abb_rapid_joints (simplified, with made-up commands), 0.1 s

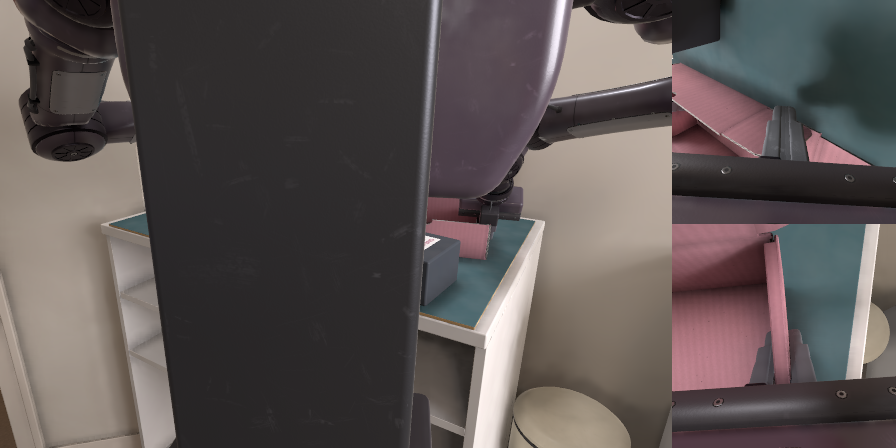R joints 57 51 -80 100 -47 -46 124, 567 -221 36, 56 -8 -83, -13 -99 0, 9. L joints 41 44 -55 94 -59 -6 111, 491 70 44, 13 -62 -78, 18 78 -60, 0. Torso joints 743. Base. Camera -334 -56 343, 94 15 -32, 16 -99 1
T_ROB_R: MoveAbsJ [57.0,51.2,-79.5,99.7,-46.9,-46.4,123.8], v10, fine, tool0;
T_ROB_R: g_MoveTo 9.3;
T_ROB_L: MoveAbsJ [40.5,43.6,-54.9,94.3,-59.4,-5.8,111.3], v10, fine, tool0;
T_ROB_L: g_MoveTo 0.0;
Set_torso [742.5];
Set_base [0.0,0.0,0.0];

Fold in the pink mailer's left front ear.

T_ROB_R: MoveAbsJ [56.5,51.4,-80.5,100.0,-44.0,-47.3,122.7], v40, fine, tool0;
T_ROB_R: g_MoveTo 6.3;
T_ROB_L: MoveAbsJ [43.8,40.0,-55.6,87.6,-60.7,-5.0,109.1], v300, fine, tool0;
